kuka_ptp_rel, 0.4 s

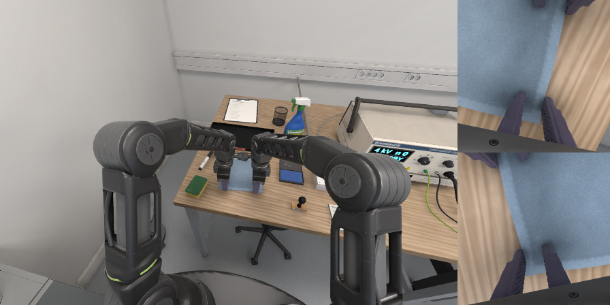R joints -27 44 -4 90 -19 56 -60, 522 -2 16, -1 0 -100, 99 10 -1, 26. L joints -17 31 -8 104 -20 50 -60, 505 131 15, 0 0 -100, -99 -10 0, 26. Torso joints 518. Camera 53 18 680, 70 15 -70, 21 -98 0

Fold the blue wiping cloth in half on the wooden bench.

R: PTP_REL {A1 0.02, A2 -0.16, A3 0.07, A4 -0.18, A5 0.02, A6 0.34, A7 -0.07}
R: GRIP(26.3)
L: PTP_REL {A1 0.00, A2 -0.12, A3 0.07, A4 -0.10, A5 0.01, A6 0.25, A7 -0.01}
